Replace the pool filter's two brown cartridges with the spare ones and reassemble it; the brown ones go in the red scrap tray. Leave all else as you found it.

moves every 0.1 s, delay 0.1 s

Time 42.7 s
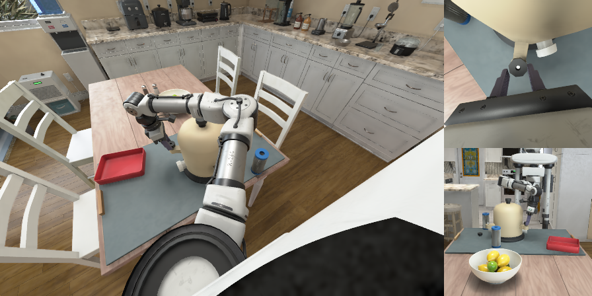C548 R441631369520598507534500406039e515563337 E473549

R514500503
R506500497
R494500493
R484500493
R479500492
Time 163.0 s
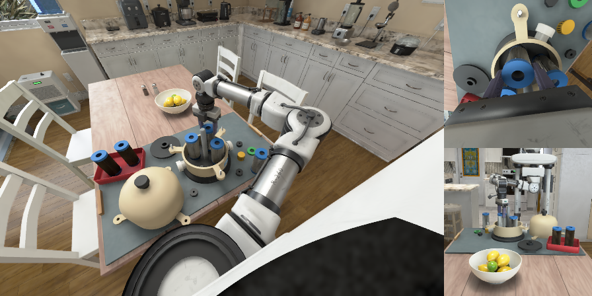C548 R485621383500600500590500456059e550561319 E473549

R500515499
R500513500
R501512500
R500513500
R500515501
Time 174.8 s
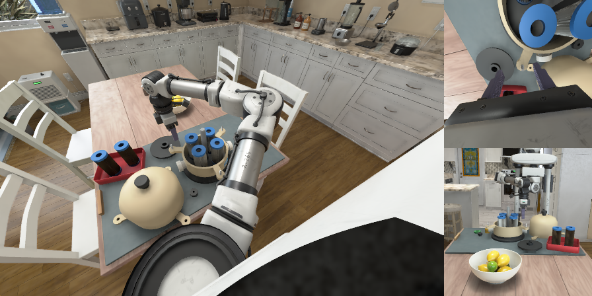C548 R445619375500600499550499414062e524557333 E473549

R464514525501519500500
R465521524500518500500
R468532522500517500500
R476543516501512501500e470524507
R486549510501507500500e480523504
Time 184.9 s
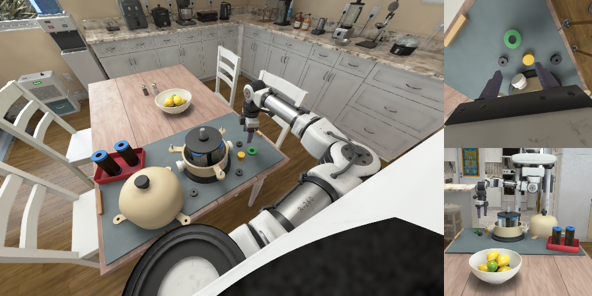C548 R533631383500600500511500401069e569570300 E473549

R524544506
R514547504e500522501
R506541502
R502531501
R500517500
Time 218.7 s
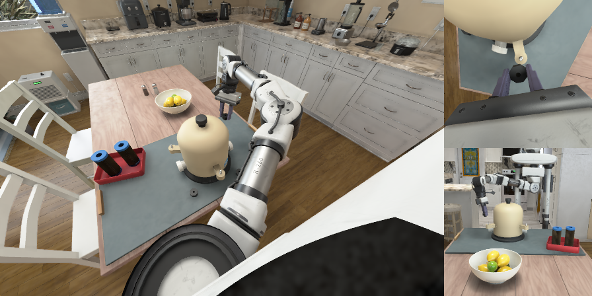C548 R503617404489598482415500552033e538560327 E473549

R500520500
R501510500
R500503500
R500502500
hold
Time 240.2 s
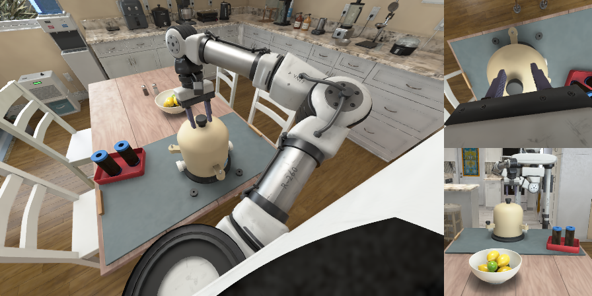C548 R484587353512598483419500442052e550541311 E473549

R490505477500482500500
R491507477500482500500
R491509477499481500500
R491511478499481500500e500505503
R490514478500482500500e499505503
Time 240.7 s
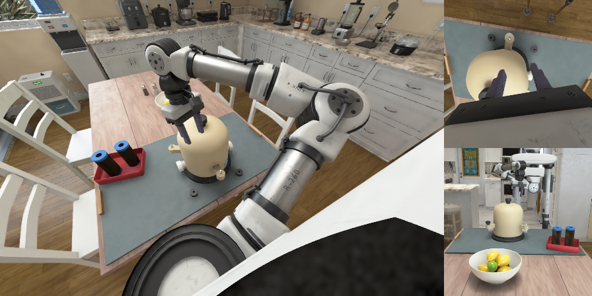C548 R479590340517598488444500417052e551545311 E473549

R490517478500482500500e499508505
R491521479500481500500e499512507
R492525481500481500500e499514508
R493534482500482500500e498517509
R493542484499483500500e497522511
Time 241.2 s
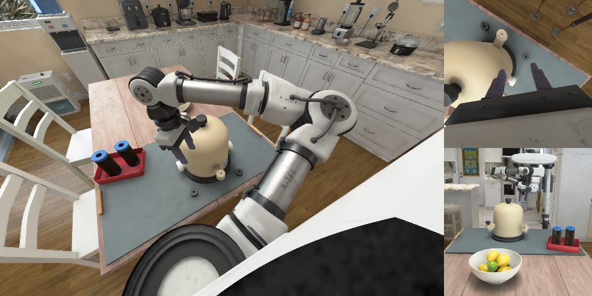C548 R474600328520598496476500403052e551549314 E473549

R494548489499486500500e497524511
R497552495500489500500e497526510
R499553498500491500500e498527509
R500554500500492500500e500526507
R500554501500493500500
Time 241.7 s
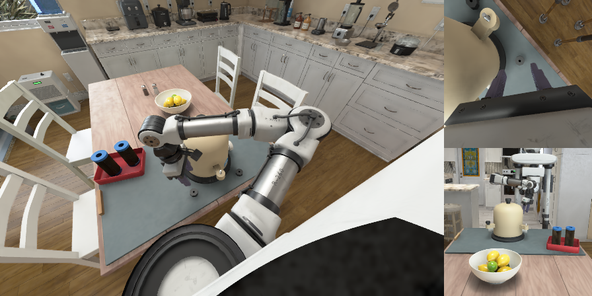C548 R471627323521598500501500400052e549563320 E473549

R500552501500494501500
R500543500501496501500
R500532500
R499517500
R500506500
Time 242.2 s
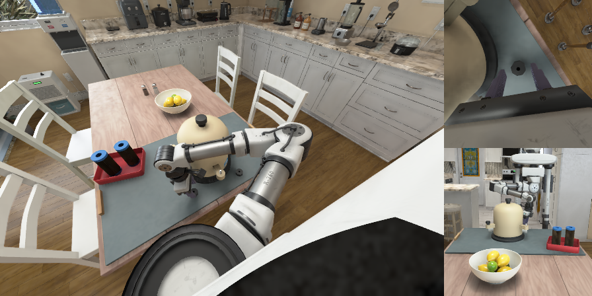C548 R471652323520598502510500401052e548576323 E473549

hold
hold
R500505501
R500512501
R500515501e497506503
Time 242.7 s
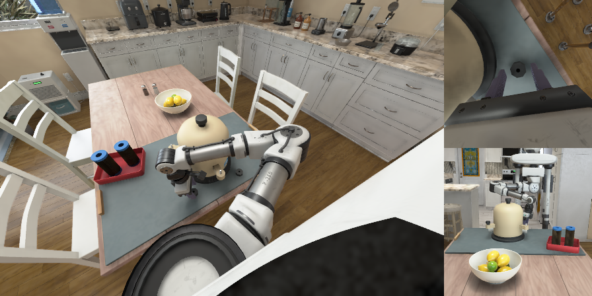C548 R471655323520598502510500401052e548578323 E473549

R500514500e497503503
R500508500500499500500e498501503
Re500502500
hold
R500500500500500500478
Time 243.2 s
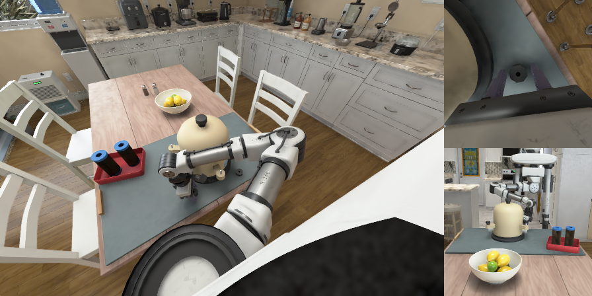C548 R471660323520598502511500401052e547579323 E473549

hold
hold
hold
hold
hold
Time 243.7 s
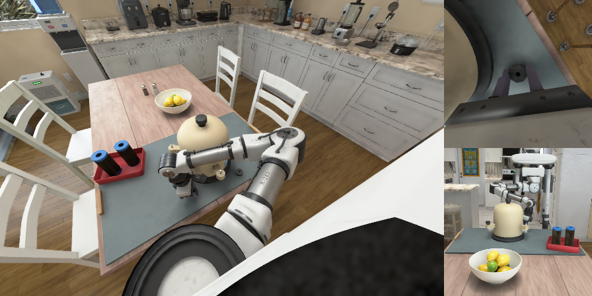C548 R471659323520598502511500401033e547579323 E473549

R500498500500500500495
R500486500
R500472499
R500458499500501500500
R500449500e503472495
R500445500e503469494
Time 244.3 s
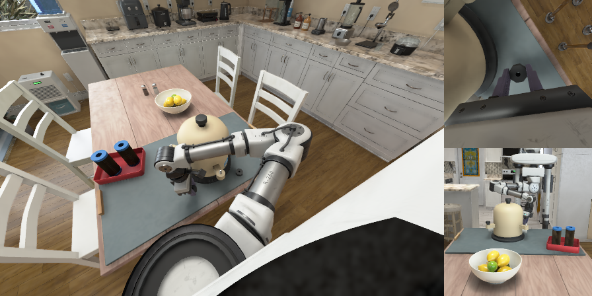C548 R471648323520598503511500401033e548574322 E473549

R500444500499501500500e502471493
R499444502e500472493
R496445505500501499500
R491447512500502499500
R486451520500503500500
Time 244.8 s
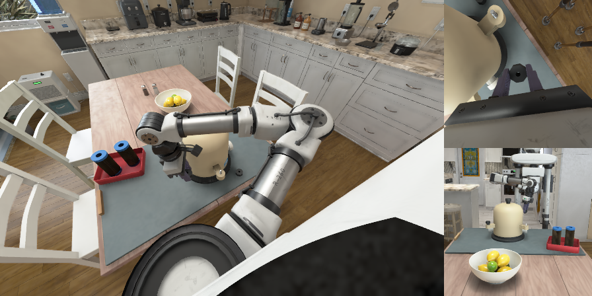C548 R471618324520598502509500400033e549558319 E473549

R480460529500503500500e478480509
R475470536500503500500e472483513
R471481542500503500500e466490517
R469490545500503500500e464495518
R468496546501502500500
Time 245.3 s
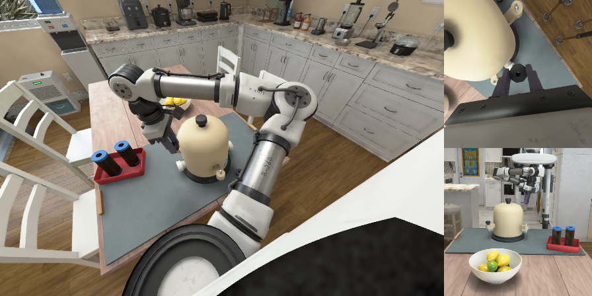C548 R459599341521598500504499400033e536549325 E473549

R468501546501502500500
R469512545501503500500
R472523541501503500500e465513515
R480537530e477517511
R488546518501501501500e488523509
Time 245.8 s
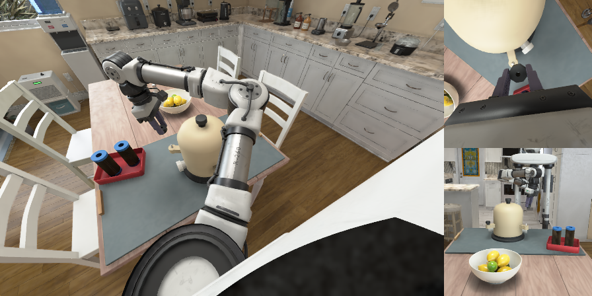C548 R442603364521598499499499400033e515553334 E473549

R494545509e495523507
R498537503e500518504
R500522500
R501510500
hold
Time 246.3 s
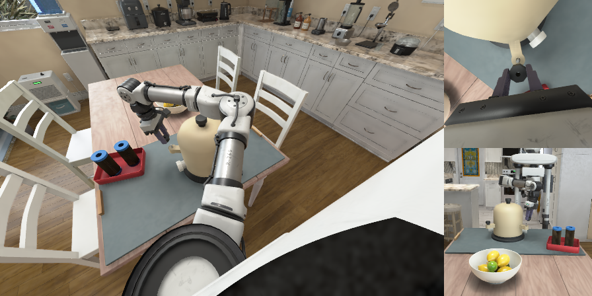C548 R439622369521598499498500400033e512562337 E473549

R500502500
hold
hold
hold
R505503500
R509505499
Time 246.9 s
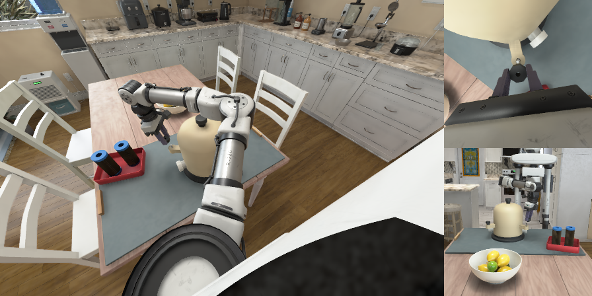C548 R439623369520598499498500400033e512563337 E473549

R510506499
R508506499
R505506500
R502506500
R500507500
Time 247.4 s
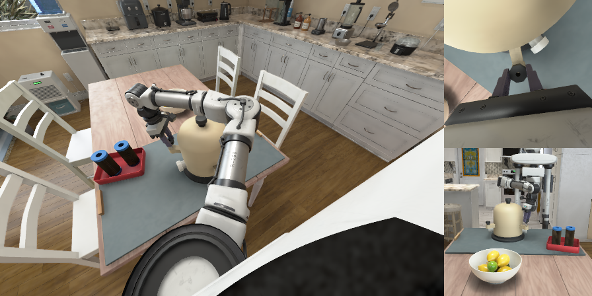C548 R443626369520598499498500400033e516564337 E473549

R499507500
R499508500
R500508500
hold
R500501500
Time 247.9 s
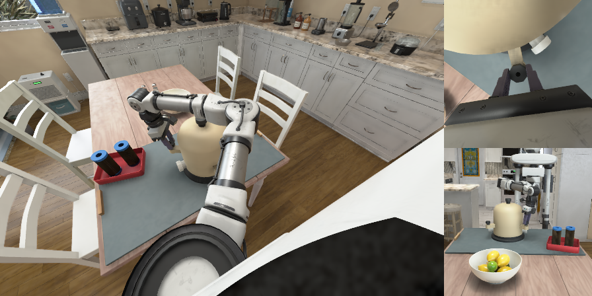C548 R443630369520598499498500400033e516567337 E473549

hold
hold
hold
R500500500500500500510
R500500500500500500505
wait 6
R490500502
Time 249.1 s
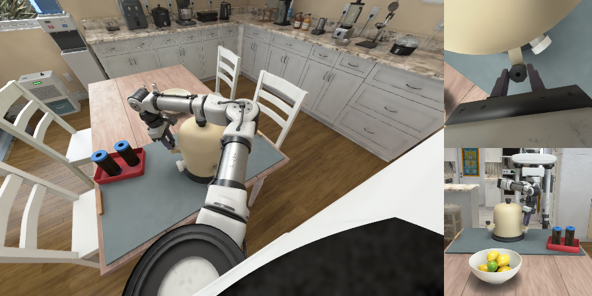C548 R443630369520598499498500400038e516567337 E473549

R482501503e482498504
R486501499
R497500495
R509500495
R518500498
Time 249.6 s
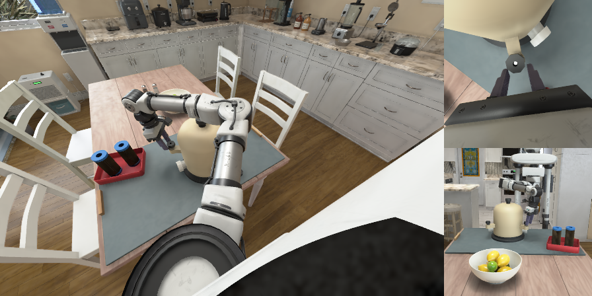C548 R438631368521598500498500400038e511567338 E473549

R523500497
R522500498
R514500500
R504500505
R492500505
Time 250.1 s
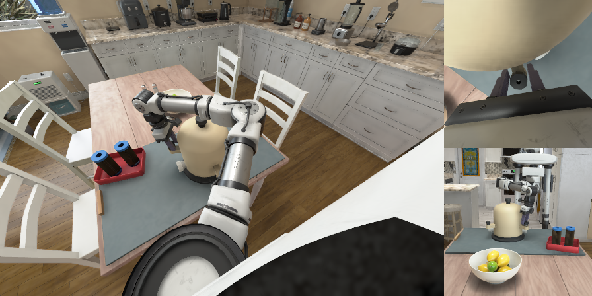C548 R447631368520598500498500400038e520567336 E473549

R483500502e484498504
R477500501
R478500501
R486500499
R497500495
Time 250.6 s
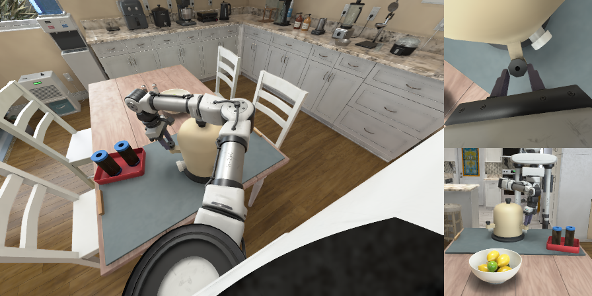C548 R439631369521598499498500400038e512567338 E473549

R509500495
R518500498
R523500497
R522500498e517496495
R514500500
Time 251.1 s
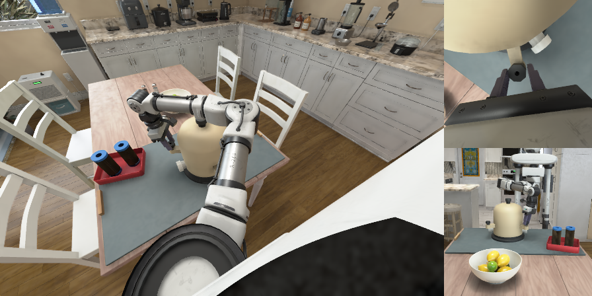C548 R444631368520598500498501400038e517567337 E473549

R505500505
R492501505
R482501502
R477500501
R478500502
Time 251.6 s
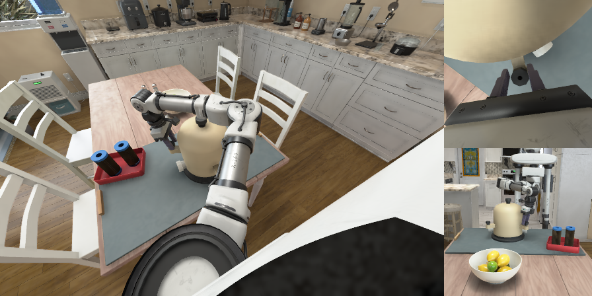C548 R444631369520598499498500400038e516567337 E473549

R486500499
R497500494
R509500495
R518500498e516496496
R523500498e521495494
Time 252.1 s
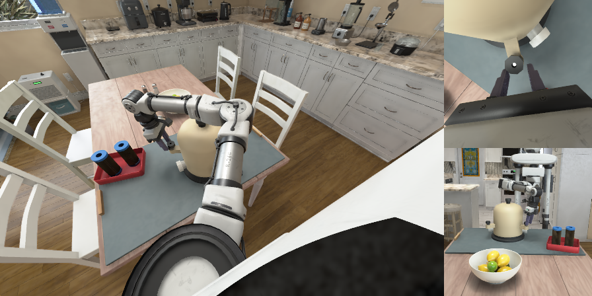C548 R439631368520598500498500400038e513567338 E473549

R522500497
R514500501
R504500505
R492500505
R483501502
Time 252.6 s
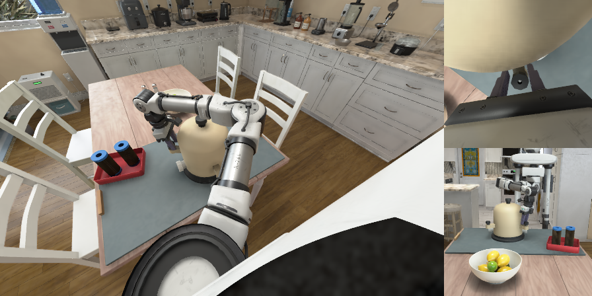C548 R447631369520598500498500400038e519566336 E473549

R478500501
R478500502
R486500498
R496500495
R508500495e508496498
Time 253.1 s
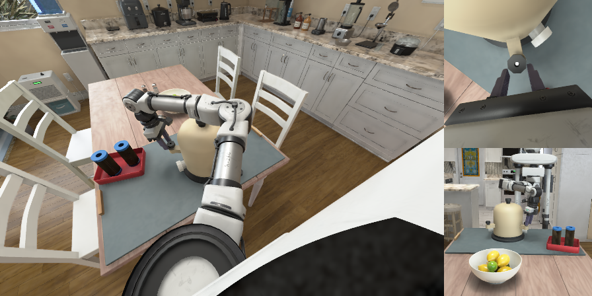C548 R438631369521598499498500400038e511568338 E473549

R518500498e516495496
R523500498
R522500498
R514500501
R505500504
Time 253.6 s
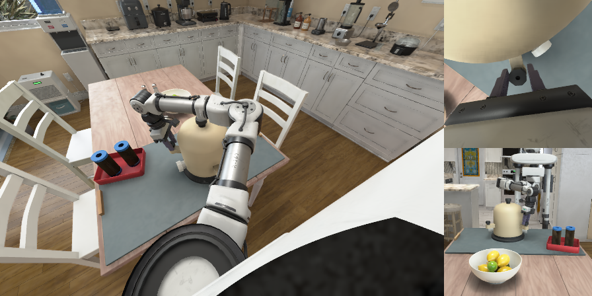C548 R446631368520598500498501400038e519567336 E473549

R492500505
R482501502
R478501501
R479500502
R486500499e488497502
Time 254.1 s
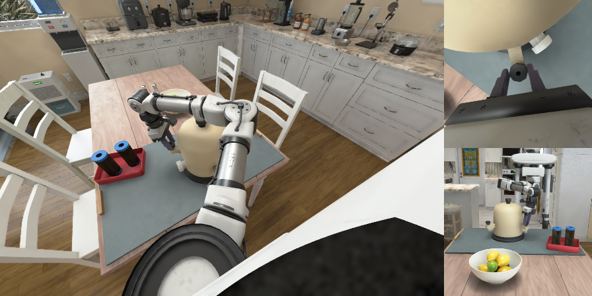C548 R442631369521598499498500400038e514568338 E473549

R496500495
R508500495
R518500498
R523500498
R522500497
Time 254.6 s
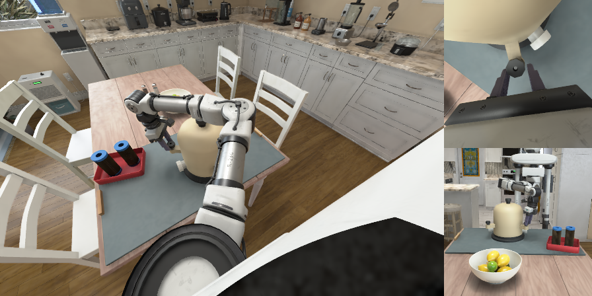C548 R442631368520598500498501400039e515567337 E473549

R514500497
hold
hold
hold
R500500504
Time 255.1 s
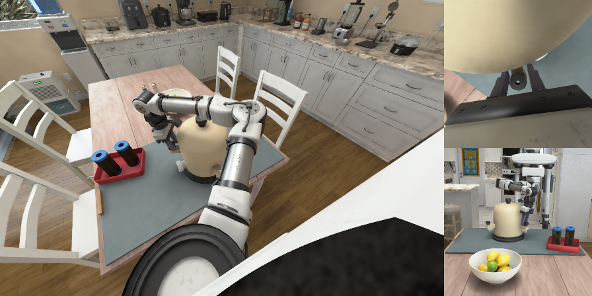C548 R447631367520598500498500400038e520567336 E473549

R499500507
R491500505
R482500502e484498504
R477500501
R478500502
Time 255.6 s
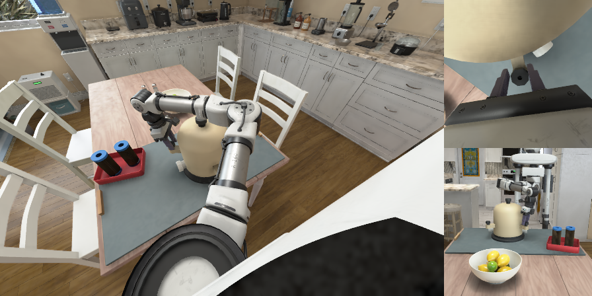C548 R444631369521598499498499400038e516567337 E473549

R486500498
R497500495
R509500495
R518500498
R523500498
